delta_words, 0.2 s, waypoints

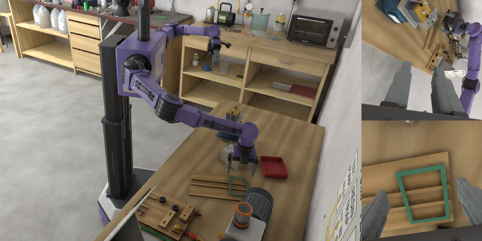R 311 863 984, 0 100 0, 100 0 -10, 94. L 237 603 1600, 5 57 -82, 5 -82 -57, 30. Base. Camera 934, 3 53 85, 100 -6 0

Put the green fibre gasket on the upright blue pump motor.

R down 4 open 1 L right 0 B500500500
